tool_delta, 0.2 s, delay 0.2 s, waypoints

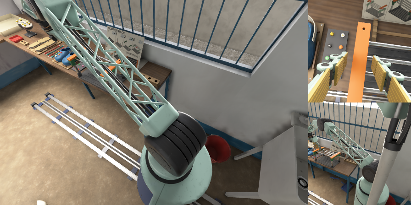R -629 621 975, 19 93 32, 86 0 -51, 60. Base. Camera 843, 0 81 58, 100 0 0

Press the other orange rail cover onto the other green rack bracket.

R504500491500500500500 B500500500
